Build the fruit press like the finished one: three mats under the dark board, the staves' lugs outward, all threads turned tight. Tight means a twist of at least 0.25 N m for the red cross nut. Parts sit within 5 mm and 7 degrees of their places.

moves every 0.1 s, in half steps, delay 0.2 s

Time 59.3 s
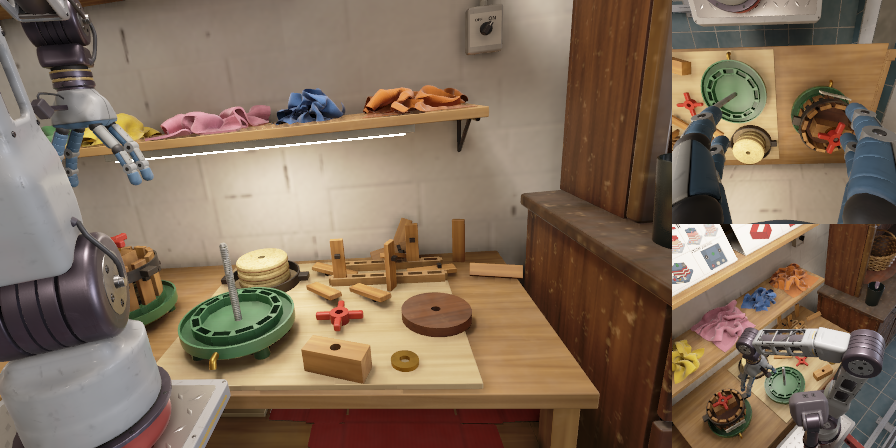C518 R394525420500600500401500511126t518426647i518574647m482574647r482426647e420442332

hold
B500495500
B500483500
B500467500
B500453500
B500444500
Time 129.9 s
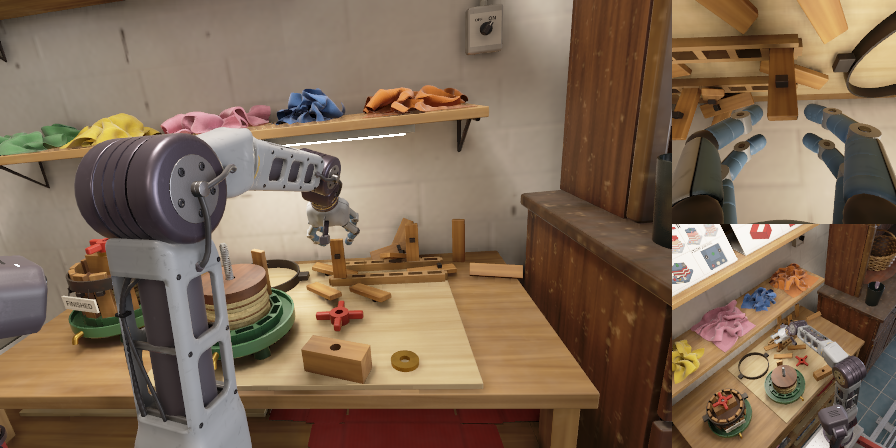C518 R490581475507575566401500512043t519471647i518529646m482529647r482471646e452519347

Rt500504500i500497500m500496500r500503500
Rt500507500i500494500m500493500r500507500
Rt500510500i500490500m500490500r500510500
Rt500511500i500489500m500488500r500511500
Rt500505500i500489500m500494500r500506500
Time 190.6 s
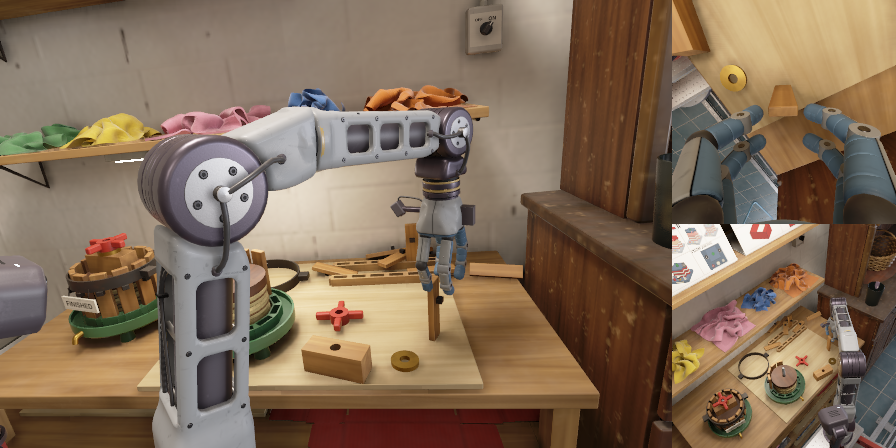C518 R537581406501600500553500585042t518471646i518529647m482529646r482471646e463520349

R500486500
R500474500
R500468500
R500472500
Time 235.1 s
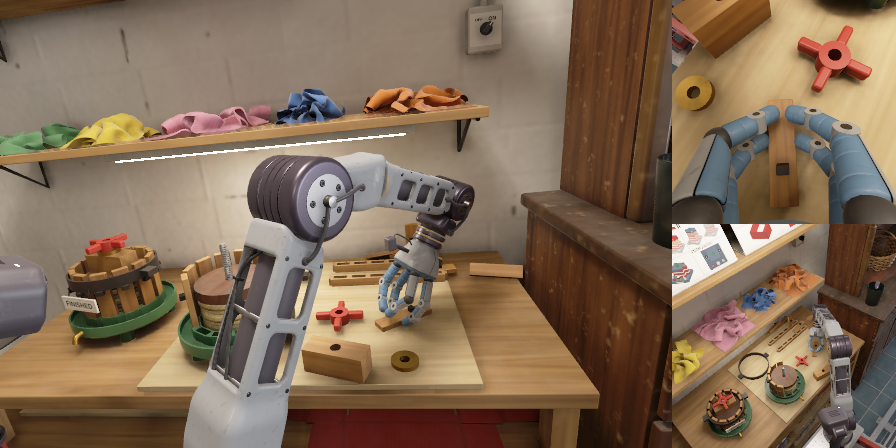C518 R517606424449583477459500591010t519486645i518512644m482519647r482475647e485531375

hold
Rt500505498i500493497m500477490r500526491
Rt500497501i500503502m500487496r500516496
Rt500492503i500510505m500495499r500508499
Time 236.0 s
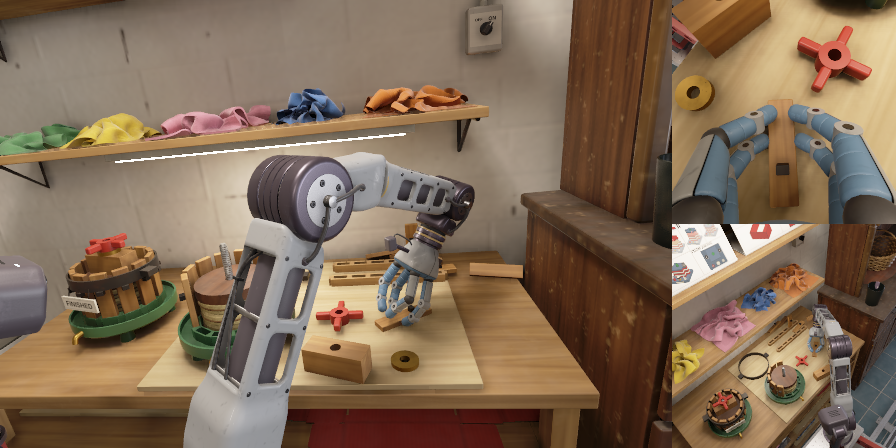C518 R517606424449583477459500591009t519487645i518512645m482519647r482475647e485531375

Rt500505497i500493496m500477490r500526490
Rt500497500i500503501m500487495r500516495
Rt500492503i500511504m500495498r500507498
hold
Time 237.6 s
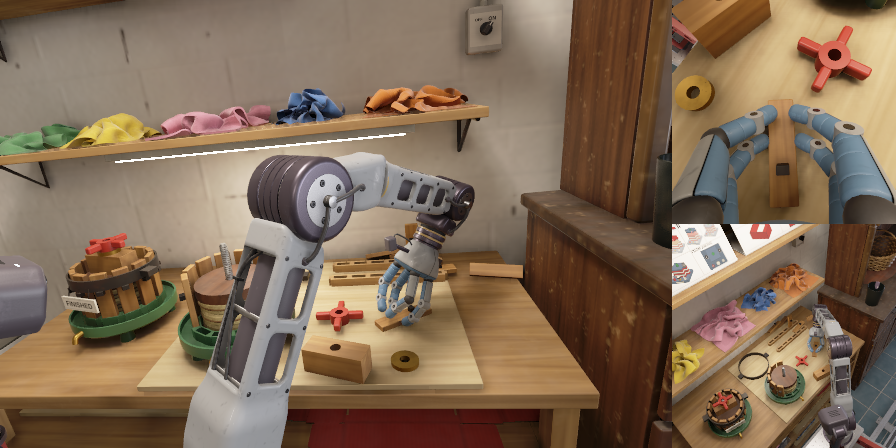C518 R517606424449583477459500591010t519487645i518512645m482519647r482475647e485531375

Rt500505498i500493497m500477490r500526491
Rt500498501i500503502m500487496r500516496
Rt500492503i500511505m500495499r500507499
Ri500510503
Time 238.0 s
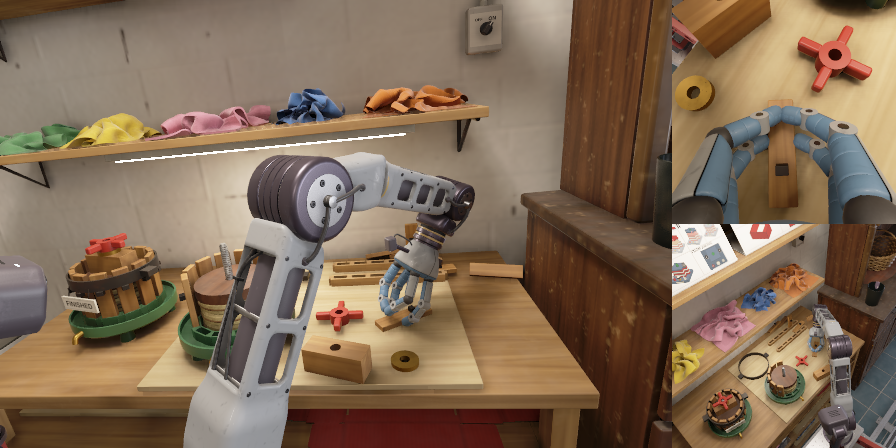C518 R517606424449583477459500591000t519492643i518505642m482518646r482476647e485531375

Rt500498501i500503501m500490497r500512497
Rt500508497i500489495m500480492r500522493
Rt500515493i500480490m500472487r500530488
Rt500512494
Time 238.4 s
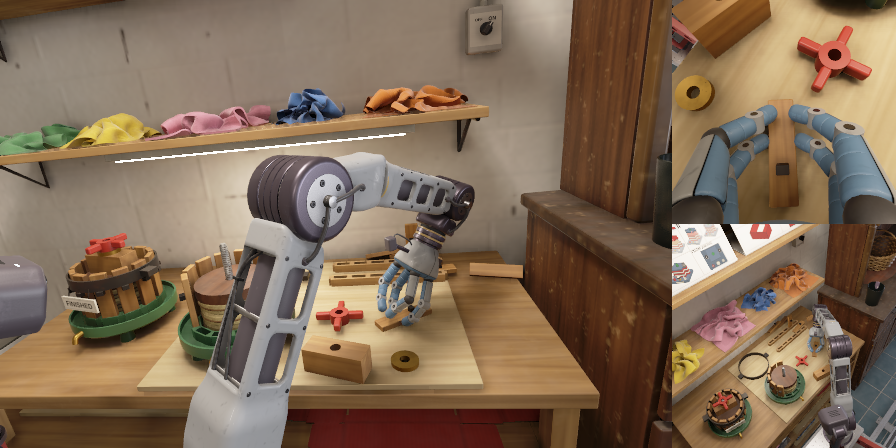C518 R517606424449583477459500591006t519488644i518510644m482519647r482475647e485531375

Rt500505498i500493497m500477490r500526491
R500492500t500497501i500503501m500487495r500516495
R500472500t500492503i500511504m500495498r500507498
R499458498494510499500
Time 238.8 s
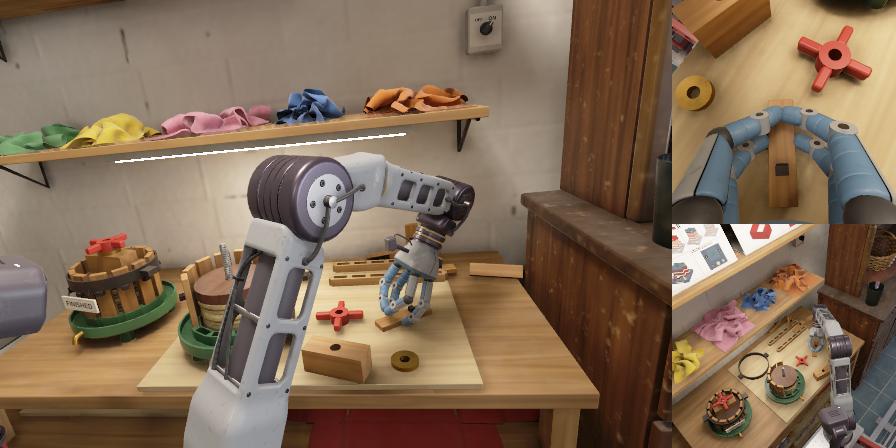C518 R517606424449583477459500591000t519492643i518505641m482518647r482476647e485531374

R495460496485528497500t500498501i500504502m500490497r500511497
R494472495474550495500t500508497i500489496m500480492r500521493
R491482492465566494500t500514493i500480490m500472487r500529488
R490490490458576495500
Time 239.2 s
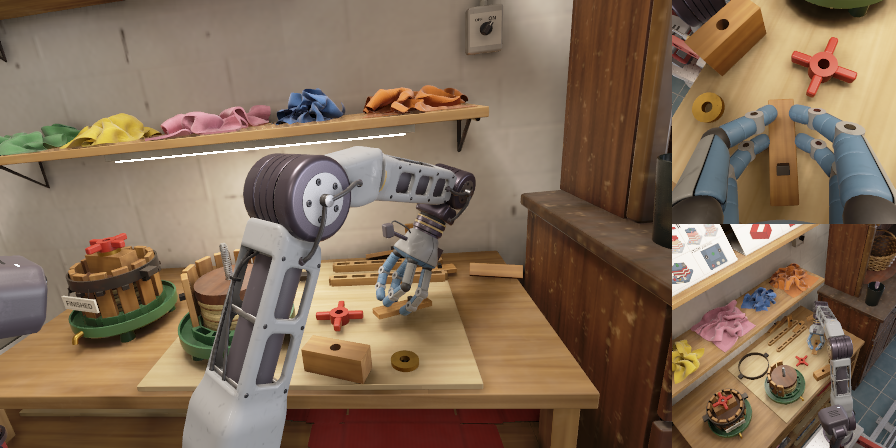C518 R516598424447582479477510597006t519488644i518511644m482519647r482476647e484530373

R487494490455578494500t500505498i500493497m500476490r500525491
R489498489454578496500t500497502i500503502m500486496r500514496
R489498489452576497500t500492503i500511504m500494498r500506498
R489498489449576499500r500506499
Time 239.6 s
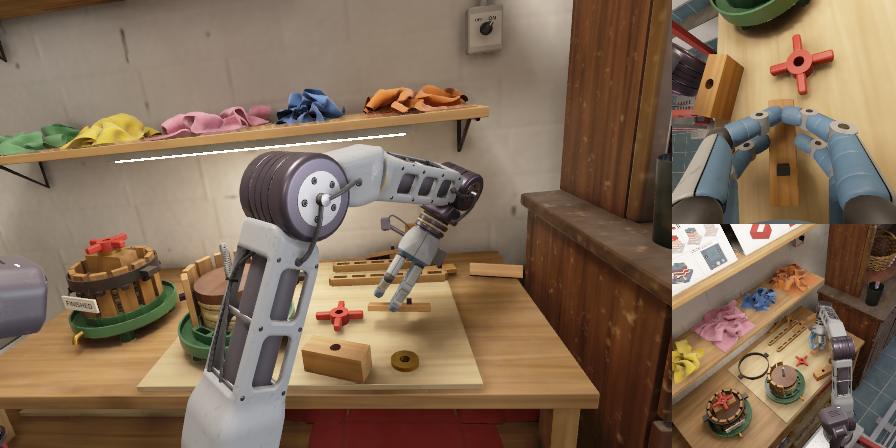C518 R513597422440578485529539587000t519492643i518505642m482519647r482477647e483529370

R489496489447574501500t500498500i500503501m500489496r500511497
R489498489447574501500t500508497i500489496m500479492r500521493
R490498490446572502500t500514493i500480490m500472487r500529488
R490498490445572505500t500512495i500483492
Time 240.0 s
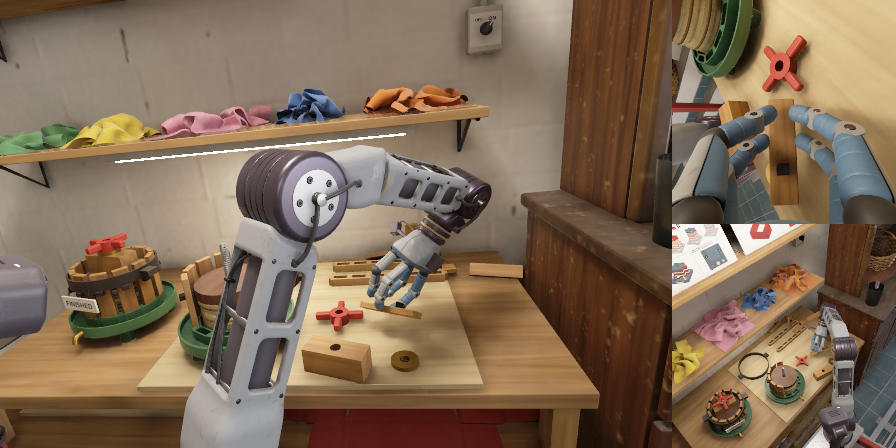C518 R511596420434574491565563543006t519488644i518510644m482519647r482476647e483528367

R489498489444570506500t500505498i500493497m500476490r500524491
R487498490442570507500t500497502i500503502m500486496r500514496
R487498490439568510500t500492503i500510504m500494499r500506499
R489498489437566511500
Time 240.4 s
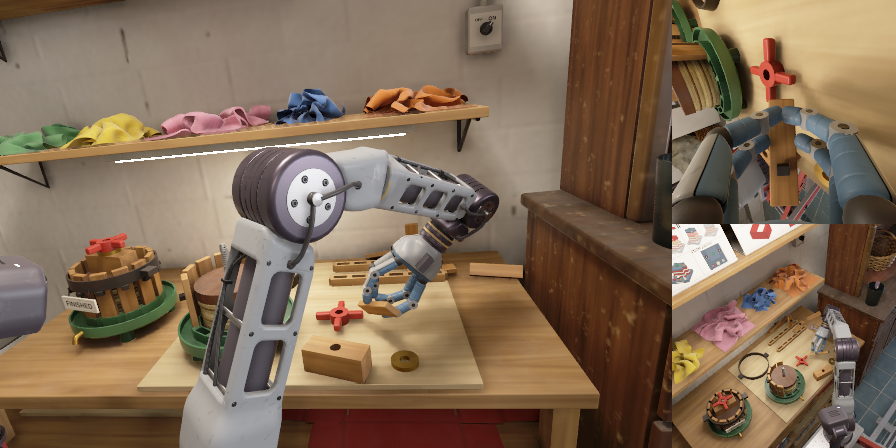C518 R508596418428569497568570481000t519492643i518505642m482519647r482477647e482527365

R490498490437564511500t500498500i500503501m500489496r500511497
R489498489436564512500t500508496i500490495m500479491r500521492
R489498489435562515500t500514494i500480490m500471487r500529488
R489498489434560516500
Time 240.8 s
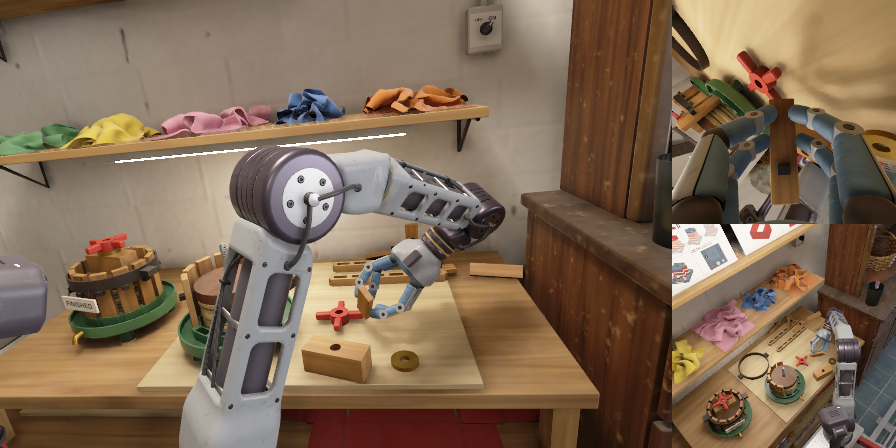C518 R506595416423563502542553426005t519488644i518510644m482519647r482476647e482526362

R490500490434558516500t500505499i500493497m500476490r500524491
R490504490438552515500t500497502i500503502m500486496r500514496
R491508492450542514500t500492503i500511504m500494498r500506498
R494508495466528509500
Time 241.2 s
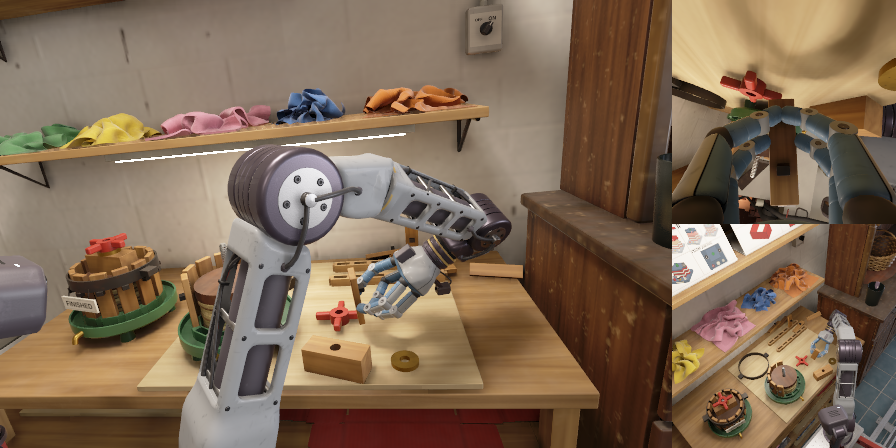C518 R503595414418557508501515401000t519492643i518505642m482519647r482477647e482526361

Rt500498500i500503501m500489496r500511497
R500500500496502501500t500508497i500489496m500479492r500521493
R500500500t500515493i500480490m500472487r500529488
Rt500512495i500483492
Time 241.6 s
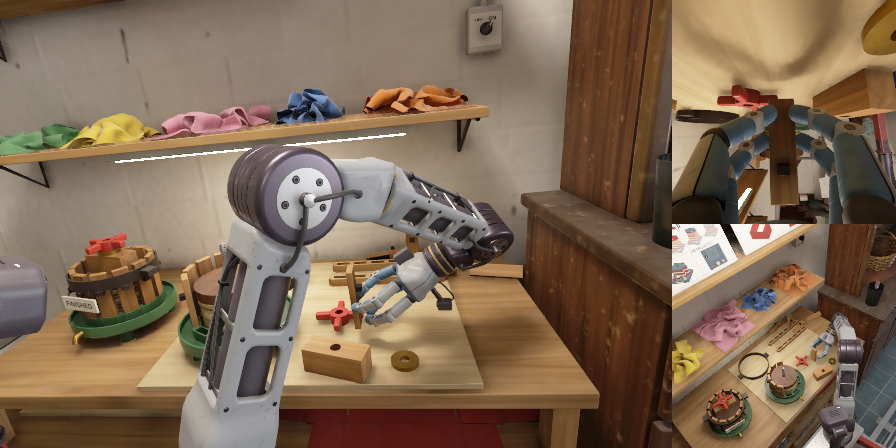C518 R502596413417555509489500401006t519488644i518510644m482519647r482476647e482526360

Ri500489495
Rt499500500i500499500m500482494r500518494
Rt500493502i500509503m500492498r500508498
Rt500492503i500511504m500494499r500506499
Rt500494502i500508503m500492498r500507498
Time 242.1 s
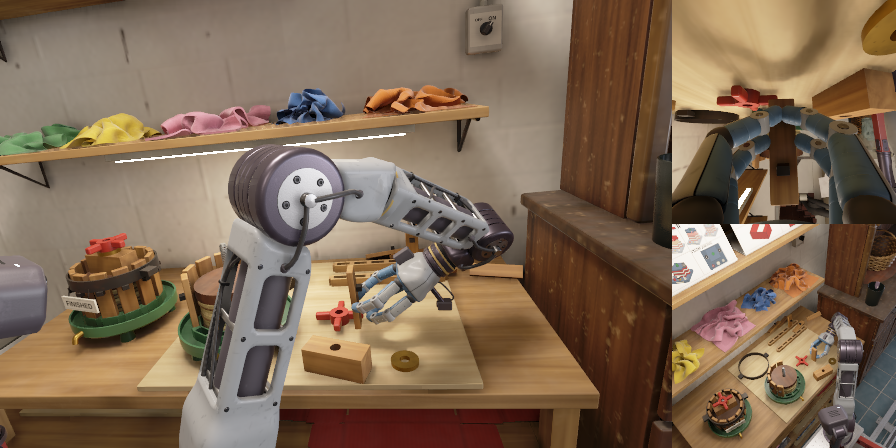C518 R502596413417555509489500401000t518491643i518506642m482520647r482477647e482526360

Rt500505498i500494497m500482493r500518494
Rt500513494i500481491m500473488r500527489
Rt500514494i500481490m500472487r500529488
Rt500508496i500488494
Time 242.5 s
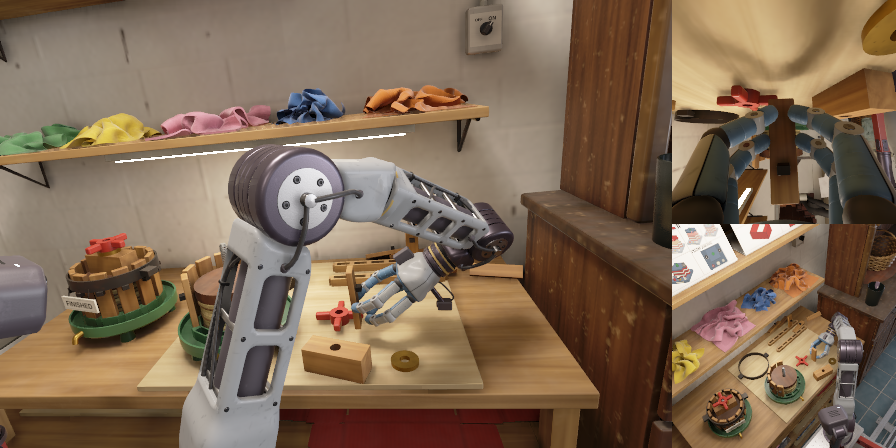C518 R502596413417555509489500401000t519492643i518506642m482519647r482477646e482526360

Rt500502500i500496499m500479492r500521493
Rt500495502i500506503m500489496r500511497
Rt500492503i500511504m500494498r500506499
hold
Rt500503499i500497499m500483494r500517495
Rt500513495i500483492m500474489r500527490
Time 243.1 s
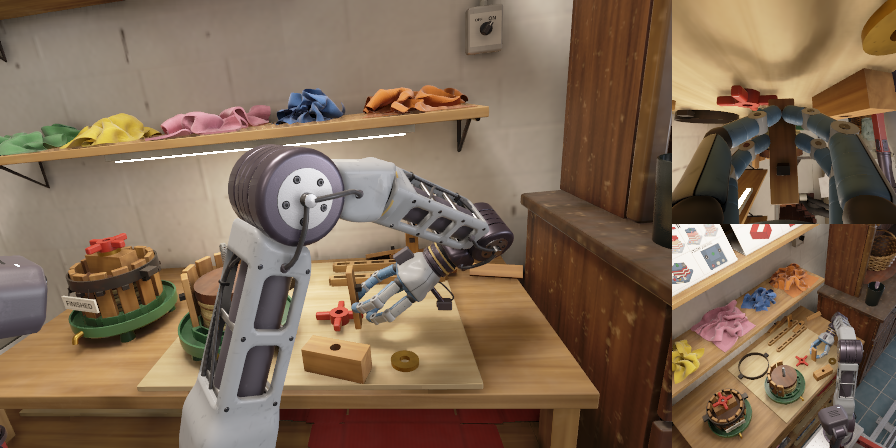C518 R502596413417555509489500401008t519487645i518511644m482520647r482476647e482526360

Rt500514493i500480490m500472487r500529488
Rt500509495i500487493
Rt500502499i500496498m500479491r500521492
Rt500495502i500506503m500489497r500511497
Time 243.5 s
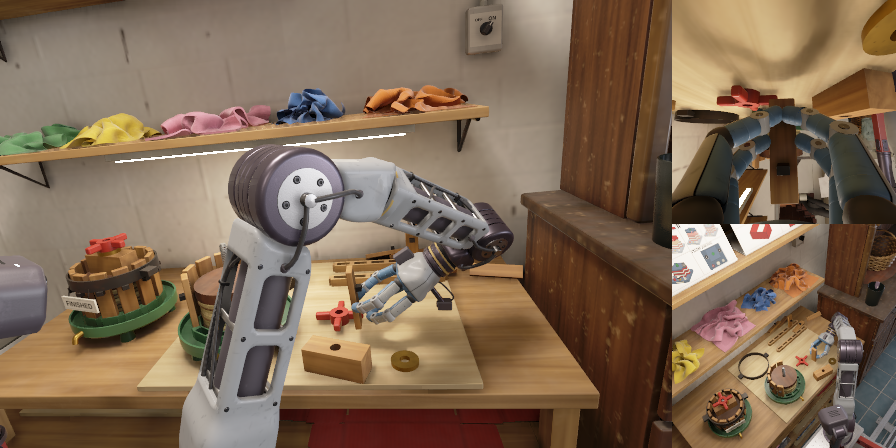C518 R502596413417555509489500401000t519493642i518504641m482519646r482477647e482526360

R500504500t500492503i500511504m500494498r500506498
R502516499499500506500
R500530497499500508500t500503499i500496498m500483494r500517494
R500532497t500512495i500483492m500474489r500527490
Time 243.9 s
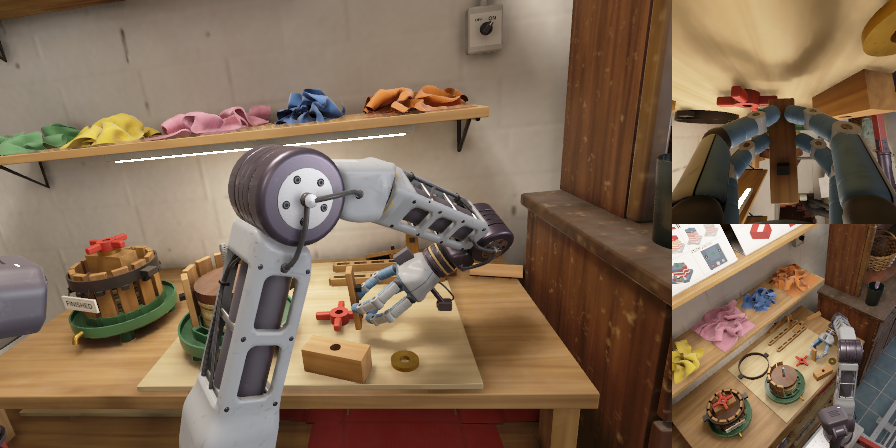C518 R502597413416554509489500401010t519486645i518512644m482520647r482476647e483526361

R500524497500502503500t500514494i500480491m500472487r500529488
R502518499t500509496i500487494
R502516499t500501500i500499500m500482493r500518494
R500510500t500493503i500509504m500492498r500508498
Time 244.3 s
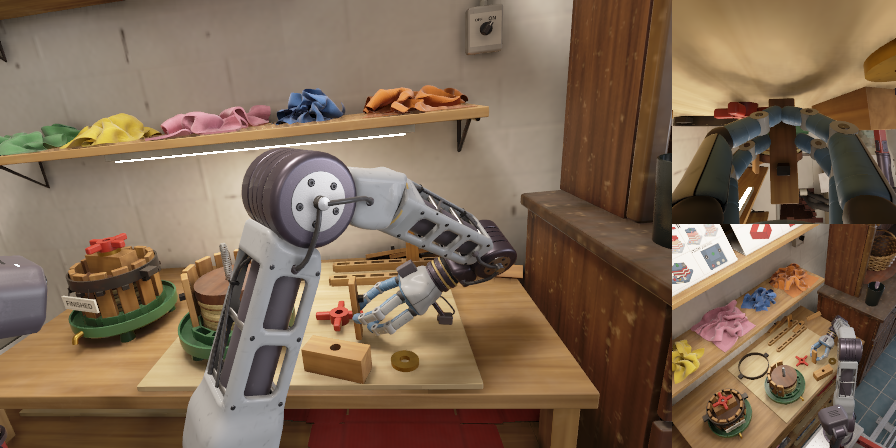C518 R503603413415551509488499401000t519493642i518504641m482519646r482477646e486528362

Rt500492503i500511504m500494499r500506499
Rt500494502i500509503
Rt500504498i500495498m500483494r500517495
Rt500513494i500482492m500474489r500526490
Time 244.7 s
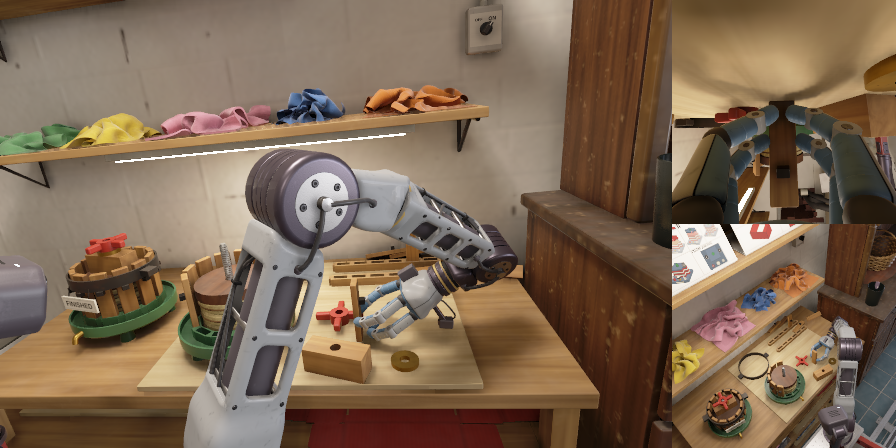C518 R503604413415551510488499401011t519486645i518513645m482520647r482476647e486528362

Rt500514493i500480490m500472487r500529488
Rt500509496i500487493
Rt500503499i500495498m500478491r500522492
Rt500496502i500505503m500488497r500512497
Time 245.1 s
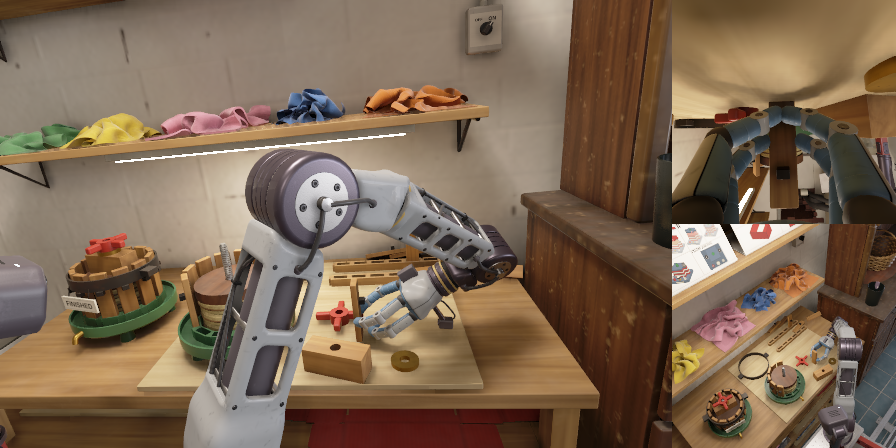C518 R503604413415551509488499401000t519493642i518504641m482519646r482477646e486528362

Rt500492503i500511504m500494499r500506499
hold
R500502500t500501500i500500499m500486495r500514496
R500504500t500510496i500486494m500476490r500524491
Rt500514494i500480491m500472487r500529488
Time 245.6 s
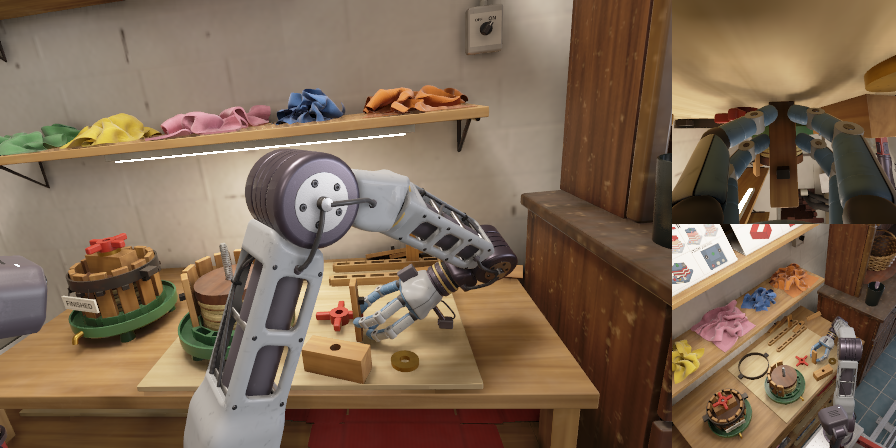C518 R503604413415551509488499401011t519486645i518513644m482520647r482476647e486528362

Ri500485493
Rt500503499i500496499m500479492r500521493
Rt500496502i500506503m500489497r500511497
Rt500492503i500511504m500494499r500506499
hold
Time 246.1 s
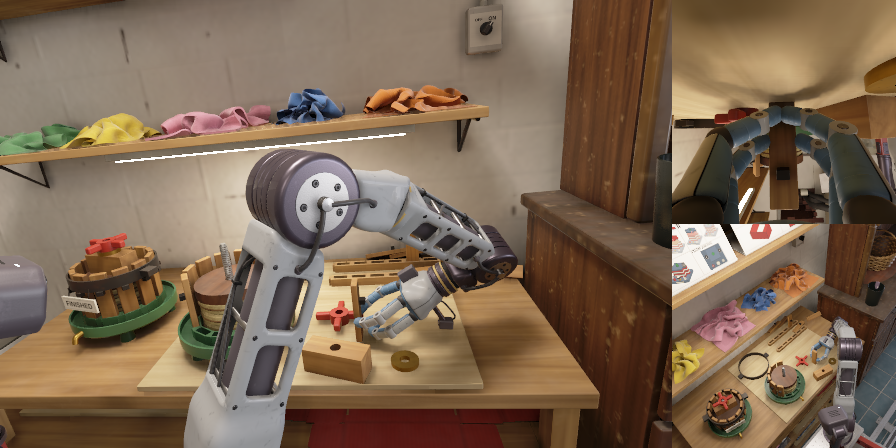C518 R503604413415551509488499401000t519491643i518505642m482519647r482477647e486528363

Rt500502499i500499499m500485495r500515496
Rt500511495i500485493m500476490r500525491
Rt500515493i500480490m500472487r500529488
Rt500510495i500486493m500472487
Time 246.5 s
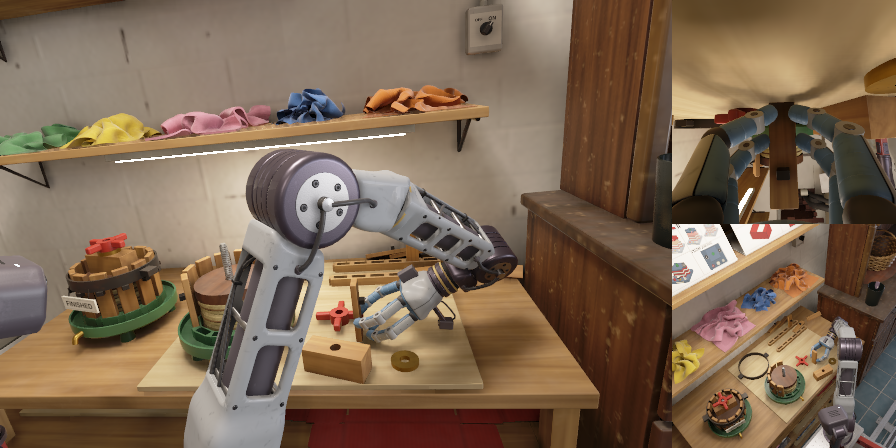C518 R503604413415551509488499401002t519490644i518508643m482519647r482477647e486528363

Rt500504498i500493497m500476490r500524491
Rt500497501i500503502m500486495r500514496
Rt500492503i500511504m500494498r500506498
Rr500506499
Rt500499500i500502500m500487496r500513496
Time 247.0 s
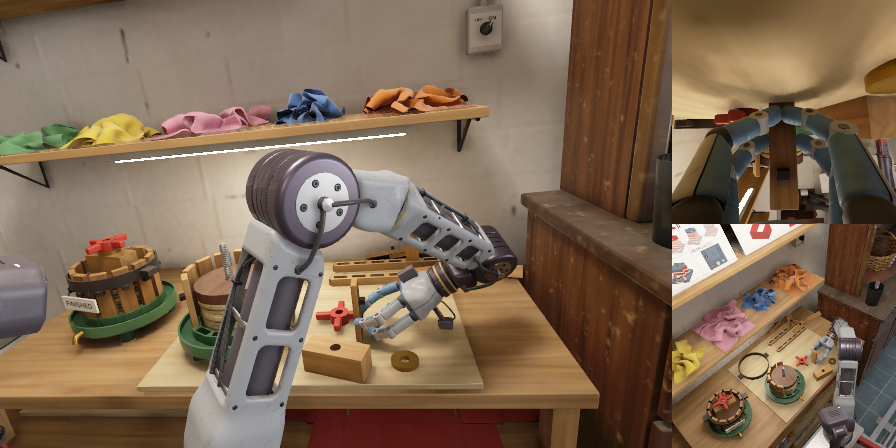C518 R503604413415551509488499401001t519490644i518507643m482520647r482476647e486528363

Rt500509496i500487494m500477491r500523492
Rt500514493i500480490m500472487r500529488
Rt500511495i500484492
Rt500503499i500495498m500478491r500522492
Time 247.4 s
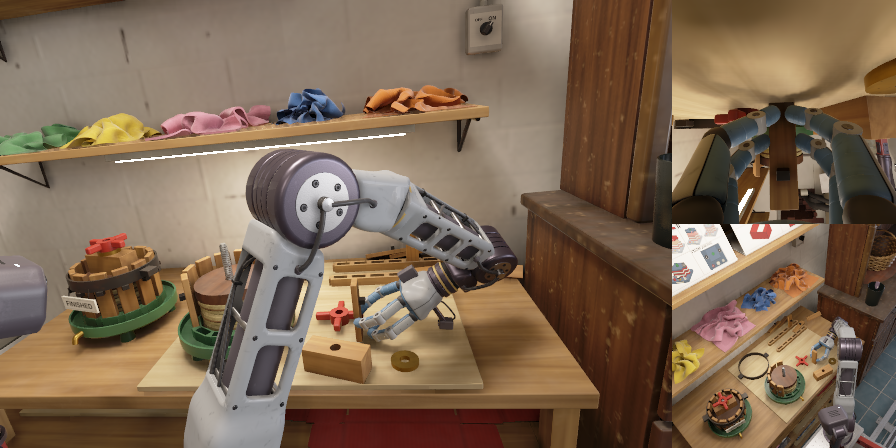C518 R503604413415551509488499401000t519492642i518504641m482519646r482477646e486528363

Rt500496502i500505503m500488496r500512497
Rt500492503i500511505m500494499r500506499
hold
Rt500499501i500503501m500489497r500511497
Rt500509497i500489495m500479492r500521493
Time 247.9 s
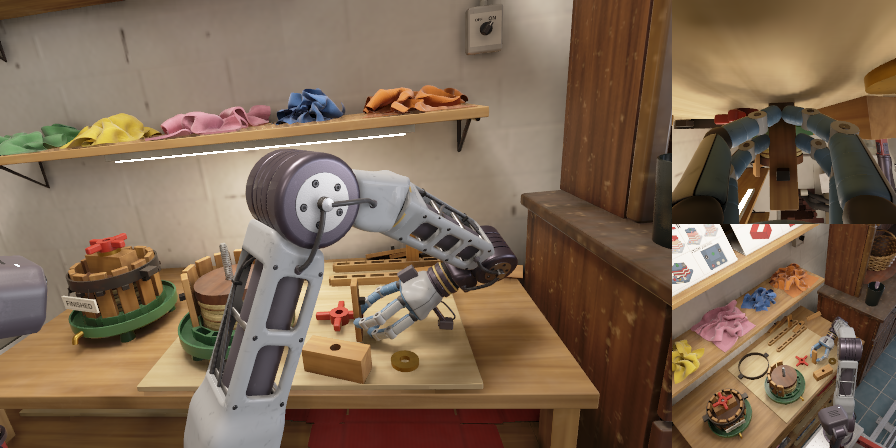C518 R503604413415551509488499401007t519487644i518510644m482520647r482476647e486528363

Rt500515494i500480490m500471487r500529488
Rm500472487
Rt500506497i500491496m500474489r500526490
Rt500499500i500501501m500484494r500516495
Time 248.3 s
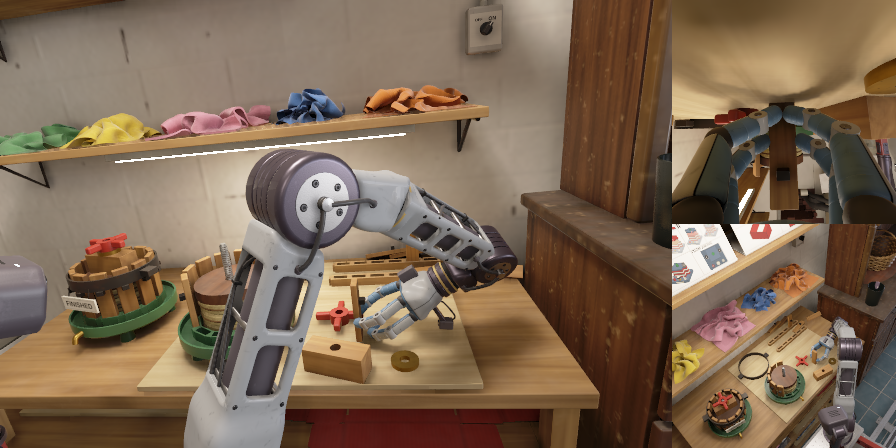C518 R503604413415551509488499401000t519493643i518504641m482519647r482477647e486528363

Rt500492502i500511504m500494498r500506498
Rt500492503r500506499
Rt500496502i500506502m500491497r500509498
Rt500506498i500491497m500481493r500519494
Rt500514494i500480491m500472488r500528489
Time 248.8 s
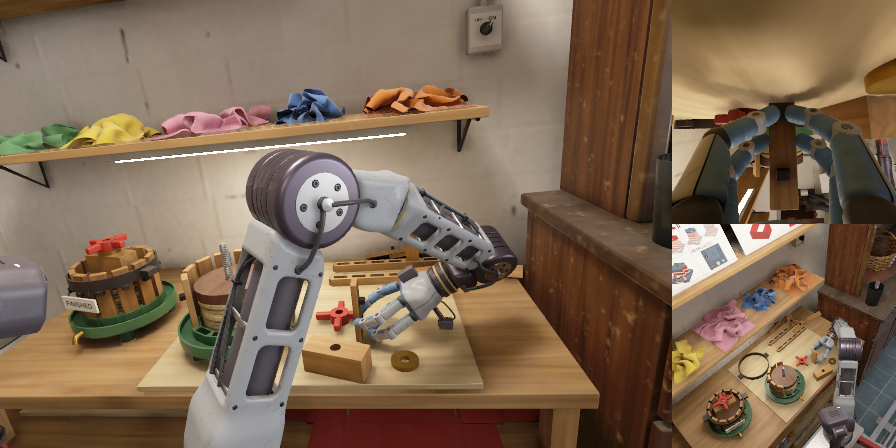C518 R503604413415551509488499401011t519486645i518513644m482520647r482476647e486528363

Rt500513494m500472487r500529488
Rt500507496i500489494m500473488r500527489
Rt500499500i500501500m500483494r500517494
Rt500493503i500510504m500493499r500507499
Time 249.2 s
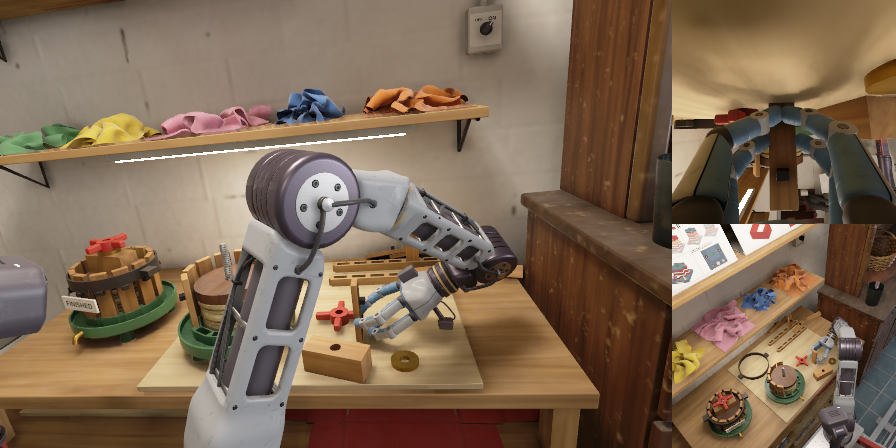C518 R503604413415551509488499401000t519493642i518504641m482519646r482477647e486528363

Rt500493503i500511504m500494499r500506499
Rt500497501i500505502m500490497r500510497
Rt500507497i500491496m500480492r500520493
Rt500514493i500480490m500471487r500529488
Rm500472487
